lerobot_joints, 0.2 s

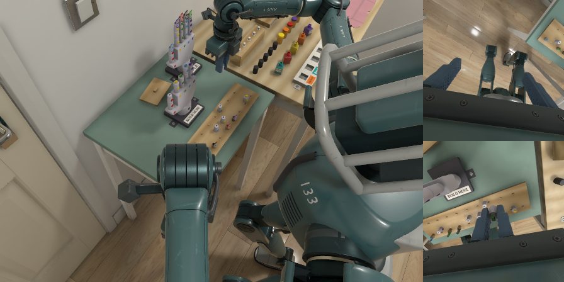R joints 120 81 -111 114 -82 97 58, 371 -390 163, 0 0 -100, -42 -91 0, 14. L joints 135 45 -98 118 -51 97 -107, 317 156 310, 0 0 -100, 0 -100 0, 110. Torso joints 313. Base. Camera 259 336 877, 9 -53 -84, -97 -25 5
{"right_j1.pos": 120.2, "right_j2.pos": 81.4, "right_j3.pos": -110.7, "right_j4.pos": 114.4, "right_j5.pos": -82.5, "right_j6.pos": 96.6, "right_j7.pos": 57.7, "right_grip.pos": 13, "left_j1.pos": 134.9, "left_j2.pos": 45.3, "left_j3.pos": -97.7, "left_j4.pos": 118.3, "left_j5.pos": -50.7, "left_j6.pos": 96.8, "left_j7.pos": -106.7, "left_grip.pos": 100, "t1.pos": 312.8, "forward.pos": 0.0, "left.pos": 0.0, "turn_left.pos": 0.0}

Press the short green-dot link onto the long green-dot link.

{"right_j1.pos": 120.5, "right_j2.pos": 76.1, "right_j3.pos": -108.3, "right_j4.pos": 111.5, "right_j5.pos": -79.7, "right_j6.pos": 97.9, "right_j7.pos": 40.4, "right_grip.pos": 0, "left_j1.pos": 135.0, "left_j2.pos": 45.2, "left_j3.pos": -97.7, "left_j4.pos": 118.3, "left_j5.pos": -50.7, "left_j6.pos": 96.8, "left_j7.pos": -106.7, "left_grip.pos": 100, "t1.pos": 312.7, "forward.pos": -0.1, "left.pos": 0.0, "turn_left.pos": 0.0}
